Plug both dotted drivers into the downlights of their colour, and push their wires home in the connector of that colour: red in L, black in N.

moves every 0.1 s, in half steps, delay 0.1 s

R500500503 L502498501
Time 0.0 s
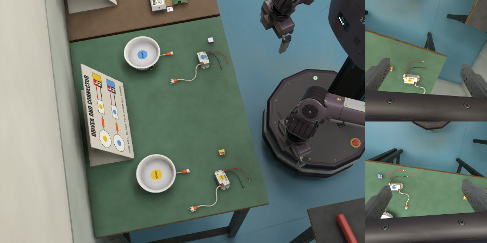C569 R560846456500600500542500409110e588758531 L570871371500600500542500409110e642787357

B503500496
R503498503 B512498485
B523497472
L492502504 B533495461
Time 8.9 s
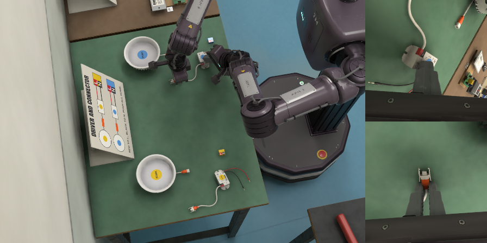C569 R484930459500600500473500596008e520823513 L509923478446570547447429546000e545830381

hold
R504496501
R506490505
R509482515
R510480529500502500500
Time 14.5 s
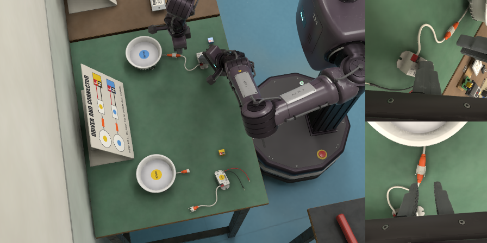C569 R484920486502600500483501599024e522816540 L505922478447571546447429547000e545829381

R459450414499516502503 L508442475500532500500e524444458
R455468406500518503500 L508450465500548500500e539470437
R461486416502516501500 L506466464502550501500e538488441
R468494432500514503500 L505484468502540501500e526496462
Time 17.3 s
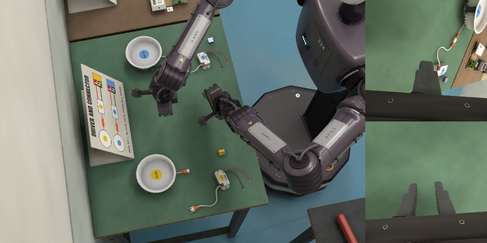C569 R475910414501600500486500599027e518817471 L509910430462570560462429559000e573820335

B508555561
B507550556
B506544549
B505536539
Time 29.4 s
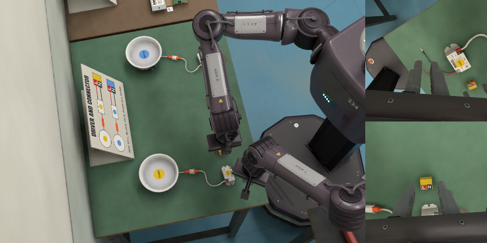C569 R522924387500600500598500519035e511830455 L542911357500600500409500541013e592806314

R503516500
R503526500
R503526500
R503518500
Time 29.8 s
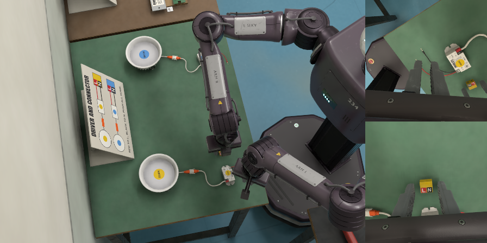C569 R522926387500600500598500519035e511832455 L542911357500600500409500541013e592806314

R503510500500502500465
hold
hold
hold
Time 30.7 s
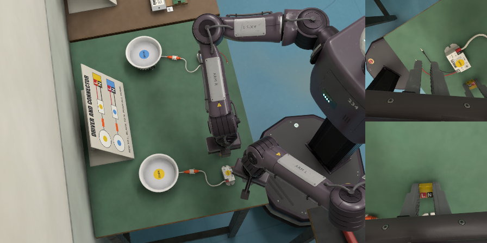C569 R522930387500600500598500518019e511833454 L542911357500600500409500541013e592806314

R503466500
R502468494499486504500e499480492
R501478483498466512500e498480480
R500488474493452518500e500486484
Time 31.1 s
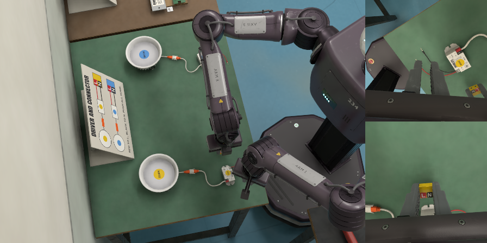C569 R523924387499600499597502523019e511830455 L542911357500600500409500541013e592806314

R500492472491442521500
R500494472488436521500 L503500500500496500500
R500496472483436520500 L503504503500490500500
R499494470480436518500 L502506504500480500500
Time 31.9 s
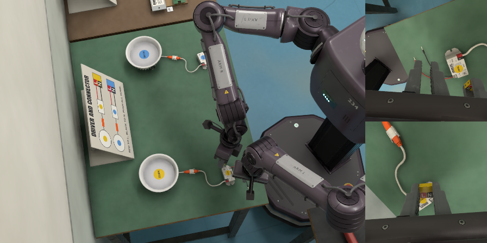C569 R522921374486594467537535586019e511827462 L543914358500600500402501520013e591810314

R500494472475434502500 L506514505500464500500
R503494468476434501500 L503512505499464502500
R504496467478434498500 L503516505500462500500
R505496465481434495500 L505518504502466501500
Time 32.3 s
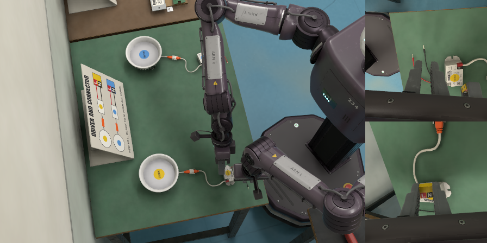C569 R521921368502586450497550586019e513829471 L543917359500600500400500495013e590814313

R511496465484432494500e488494446 L503520503502472501500
R514494465488432495500 L503522503500480500500
R512494463491432495500 L504522501e491508511
R515496463492432491500 L504516501e495504506
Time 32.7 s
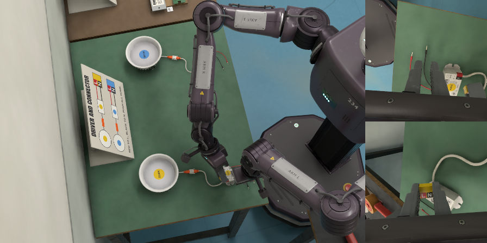C569 R523920359536578449454563563019e511828461 L543922360500600500405500470013e589819313

R516496464493432489500
R514494467496440492500
R510494475497454495500
R509494486498472496500
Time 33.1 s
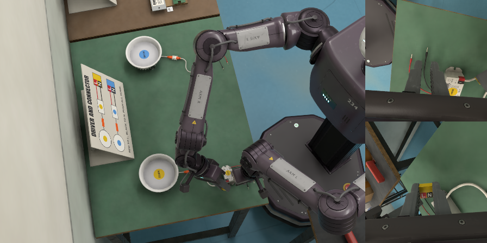C569 R525920352563572471435569531019e512826435 L543925360500600500405500470013e589820314

R505496497498488499500
hold
R503500503
hold
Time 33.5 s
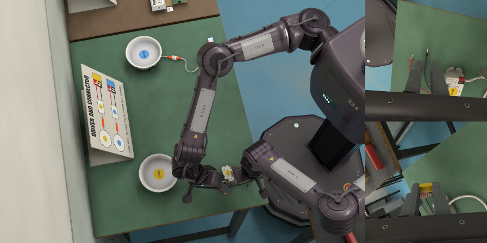C569 R526919350567571478432571521019e515826427 L543924360500600500405500470013e589820314

hold
L503504500
L503512500
L502518501
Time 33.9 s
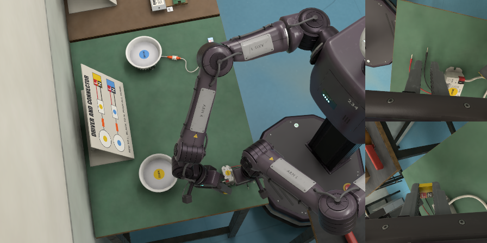C569 R526919350567571478433571521019e515826427 L543925360500600500405500470013e589820314

L502522501500502500500
L503520500
L503514500499502502487
L501506498
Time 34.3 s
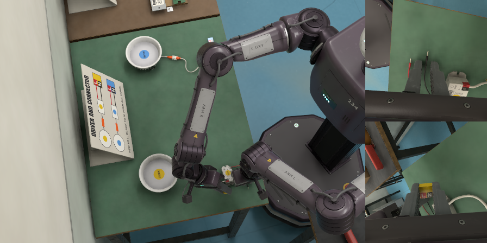C569 R526919350567571478433571521019e515826427 L543930360501600500404501471013e588823315

hold
hold
hold
hold
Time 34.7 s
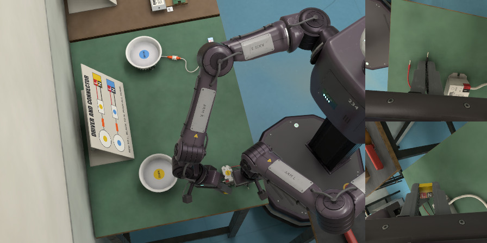C569 R526919350567571478432571521019e515826427 L543930360500600499404500471002e588823315

hold
L502496501
L502488501
L502480501501504506500
R504498501 L502478501497510513500
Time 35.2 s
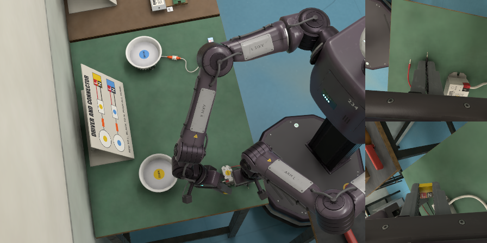C569 R526919350567571478433571521019e515826427 L543930360500600499404500471002e588823315

R512498502 L503482503494520523500
R519500502 L502486504493526533500
R527502502 L501488506497528539500
R536504501 L501490506498530540500e528490469
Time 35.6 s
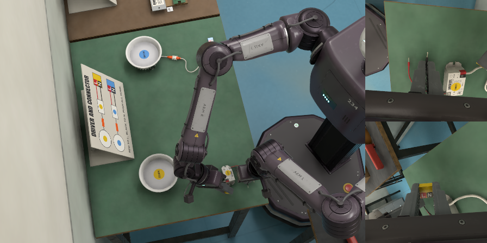C569 R527919350567571478433571521019e514826427 L543926360486599497403486482002e591819311

R538504501 L501490506500532541500e535494464
R537502502 L501490506503532541500e543502458
R537502502 L501490506505530541500e559514447
R533502501 L501488506507530539500e574538439
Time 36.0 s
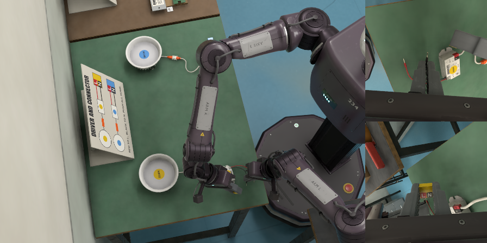C569 R535920350567571478432571521019e514827429 L542924362454588504412453508002e599817303

R524502502 L502490504508526535500e578550443
R514500501 L500492500507522529500e570544456
R507500501 L498494499506514518500e549532473
L498496496e527518486
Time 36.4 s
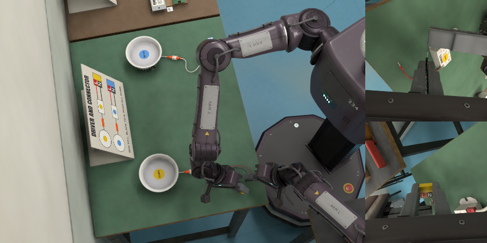C569 R540921350567571478432571521019e513827431 L542922362435573519430432521002e615826291

L498498499500502503500e512510495
hold
hold
hold
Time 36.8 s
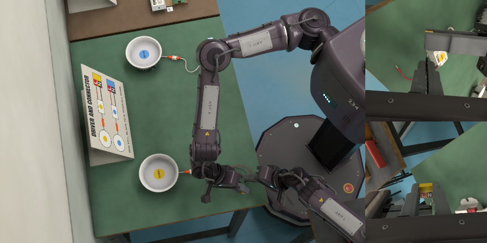C569 R540921350567571478433571521019e513827430 L542921362433571521433429522002e619828289

hold
hold
R500498503
L500500503
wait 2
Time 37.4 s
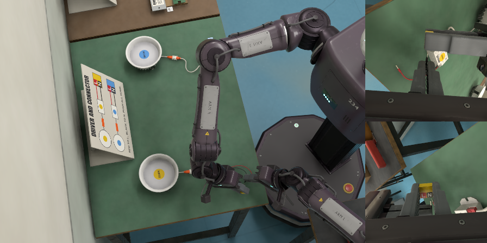C569 R540921350567571478432571521019e513827431 L542921362433571521433429522002e619828290

L502498501
hold
R502498504
L501498498e508508496
R503498505 L503498497e514514496
R505498507 L501498496e515514494
R504500508 L501498496e514514496
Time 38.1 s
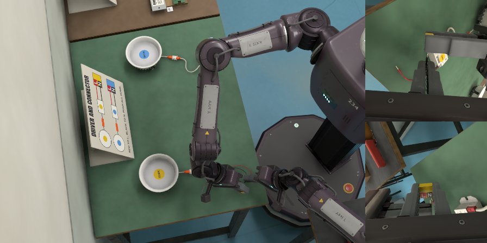C569 R540921351567571478432571521019e513827431 L542921361433571521433429522002e620830289

R504500508 L501500496e511512496
R504498508 L499498494e513514497
R504498511 L499498492e515510494
R504500511 L496498489e510508498
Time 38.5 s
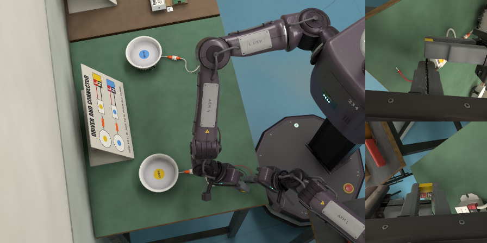C569 R541921352567571478432571521019e513827433 L542921361433571522433429522002e623833288

R504500514 L496500486
R507500516 L496500483
R507500516 L495500481
R507500516 L495500481
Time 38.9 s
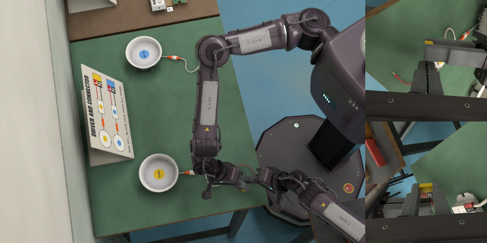C569 R541921352567571477432571521019e512827434 L541921360433571524433429522002e625834287

R507502516
R506502515
R505502512 L496502483
R504502508 L497502487
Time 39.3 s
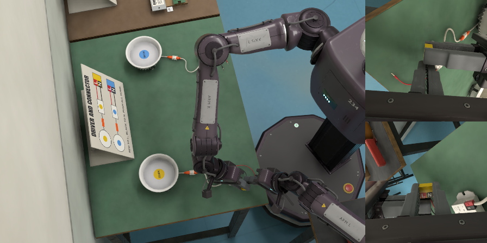C569 R541921353566571476432571520019e512827435 L541921360433570525433429522002e626834287

R503502503 L499500494
R500500500 L501500498
R500500497 L502498504
R500500497
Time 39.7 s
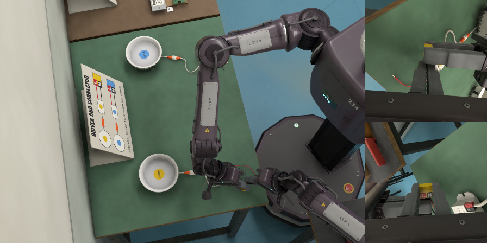C569 R541921352567571478433571521019e513827433 L541921360433571522433429522002e625834287

L502498507
R498498499
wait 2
R500498500 L503496505
R502498501 L503496503500500500512
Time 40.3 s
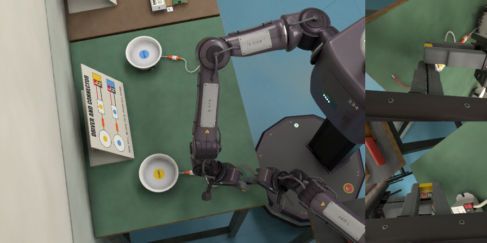C569 R541921352568571479433571521019e513827432 L541921360433571521433429522002e625834288

L502498501
hold
hold
L502498501
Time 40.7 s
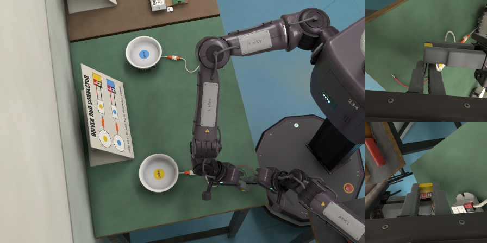C569 R541921352567571478433571521019e513827433 L541921360433571521433429522013e625834288

hold
L502498501
L509492502
L516486503501500498500
R500496500 L522484505499496492500
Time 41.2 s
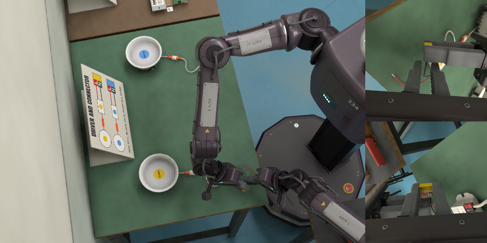C569 R541921352567571478432571521019e513827433 L541921360433571521433429522014e625834287

R496496499 L522486508496488483500
R489494494 L517496511493480471500
R484492492 L510506513492472460500e398478545
R482490490 L505508512491468454500
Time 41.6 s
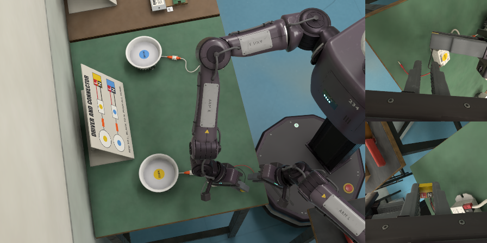C569 R540920351567571478432571521019e513827432 L546918361441579514422439517014e620831289

R484492492 L504508514494466451500
R492494494 L509508515497464451500
L511506515499464450500
L511510512504468454500e450500552
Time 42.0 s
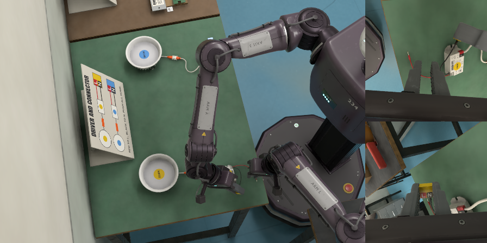C569 R536919349567571478433571521019e514826429 L547920364471596500404471496014e599828302

L508514512505474463500e459488544
L505514507503484477500e473492530
L503512503502492488500
R503498500
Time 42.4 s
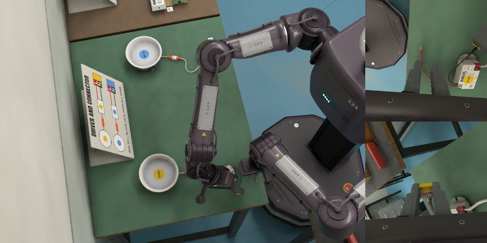C569 R536919349567571478433571521019e514826429 L548923366499600499403499477014e590827312

L503502500
hold
hold
L507506501500498503500
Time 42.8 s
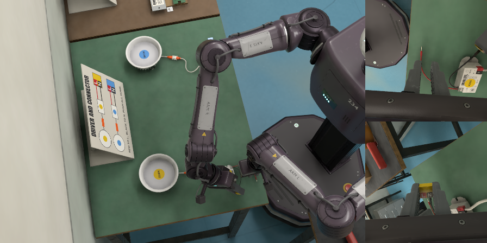C569 R536919349567571478432571521019e514826429 L548924366501600500403501476014e589828312

L512514502500496503500
L513520500500494500500
L510524500500494500500
L507520501
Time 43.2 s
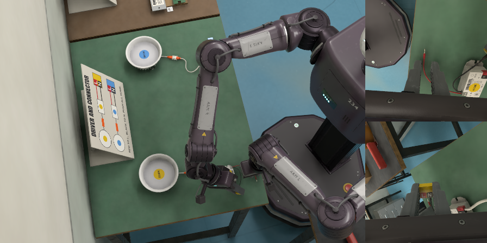C569 R536919349567571478432571521019e514826429 L550927366500600500404500473014e590830312

L504512501500498500486
hold
hold
hold
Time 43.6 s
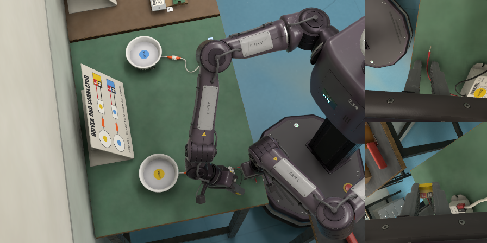C569 R536919349567571478432571521019e514826429 L551930366500600500404500471014e590832312

hold
hold
hold
L501496498
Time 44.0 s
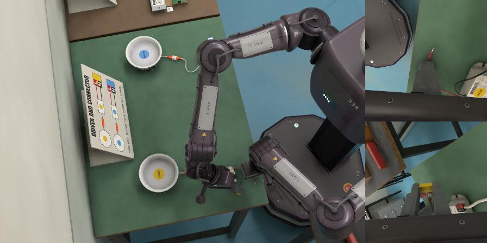C569 R536919349567571478433571521019e514826429 L551930366500600500404500471000e590832312

L501490498500502503500
L500480500499506507500
L498476499497510513500
L495478496494518523500
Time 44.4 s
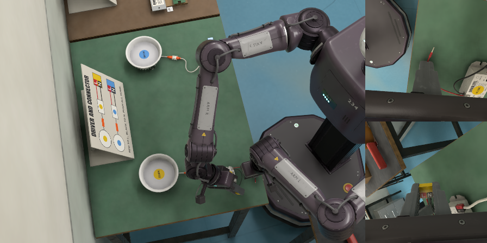C569 R536919349567571478433571521019e514826429 L550928366498600500404498473000e591830311

R504500501 L492484494493526533500
R509502502 L491486492494530539500
R513504503 L491486492497530542500e540488461
R513504503 L489486494500530541500e550492455
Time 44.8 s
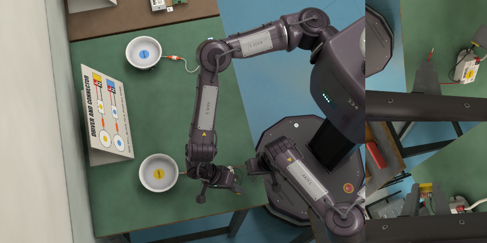C569 R537919349567571478433571521019e514826430 L548924365474597498404474492000e595827306

R513504506 L491486495501530540500e562502450
R513504506 L491488495504530539500e574508447
R512506505 L492490494507530539500
R509502502 L491488492508528535500e583520452
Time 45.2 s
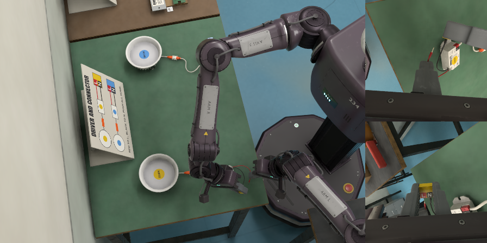C569 R539920350567571478432571521019e513826430 L546922364447584507417446512000e608826295

R504498501 L490486490507522529500e578530466
L494492492506514518500e555526478
L497496495504506508500e528516492
L498498499
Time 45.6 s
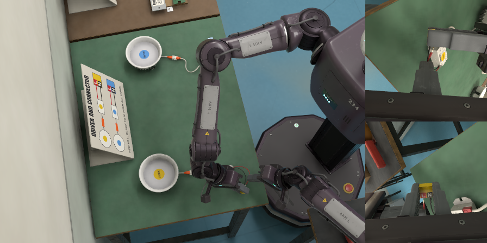C569 R540921350567571478432571521019e513827431 L544920361433571521432430522000e624831288

hold
hold
hold
hold
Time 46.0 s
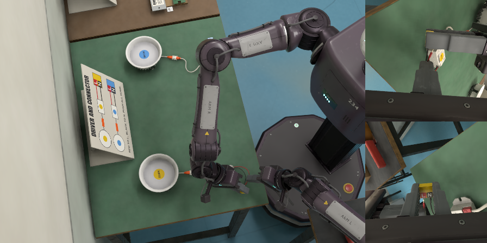C569 R540921350567571478433571521019e513827431 L544920361432570522433429522000e625832287

hold
R498494499 L503500505
R494492495 L505500509500498497500
R491490492 L507502514498492490500
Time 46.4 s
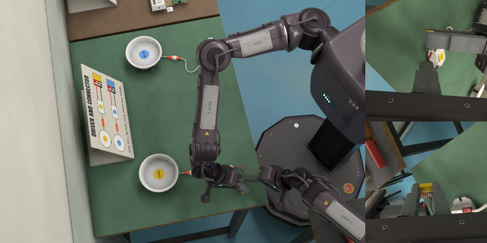C569 R540921350567571478433571521019e513827431 L544920361432570522433429522000e625832287

R489492494 L510506513495486481500
R494494498 L511510512493478471500
L511512509492472462500
L511512506493468458500
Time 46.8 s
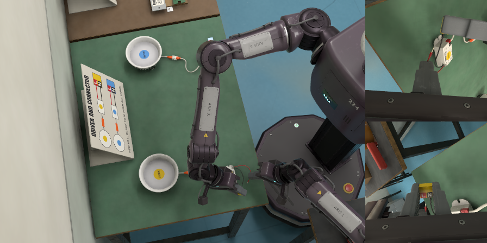C569 R538919348567571478432571521019e514827429 L545921363439578515424437517000e616832291

L512512505496466458500
R502498501 L515512504497468459500
L516512506499468457500
L515512507504468457500e453498547
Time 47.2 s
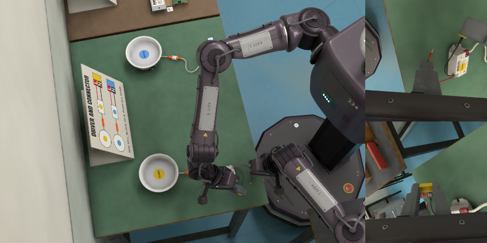C569 R538919349567571478433571521019e514827429 L547924365463593501407463499000e600833302

L514514509506470461500e461488541
L510516503506478471500e476494527
L509516502505486481500
L504514501502492491500
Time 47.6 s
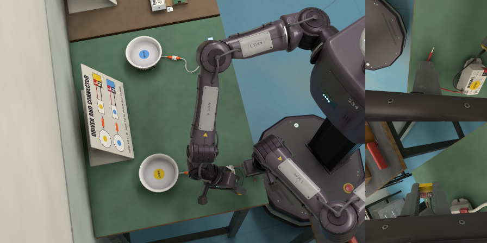C569 R538919349567571478433571521019e514827429 L550928366495600499403495475000e592832310

L503512503500498497514
L503506500
hold
hold
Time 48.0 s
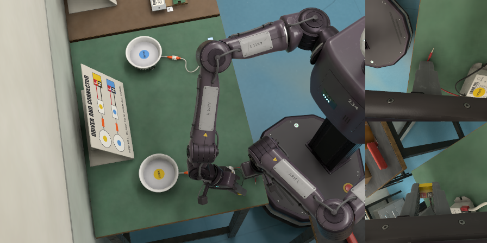C569 R538919349567571478433571521019e514827429 L551930366500600500404500471000e591834311

hold
hold
hold
L502494501
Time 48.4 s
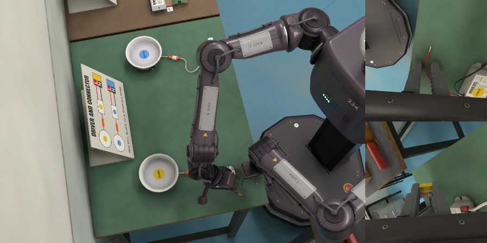C569 R538919349567571478433571521019e514827429 L551930366500600500404500471014e591834311

L502486501
L503478500e497474500
L503474500e496464502
L504478501e496474502
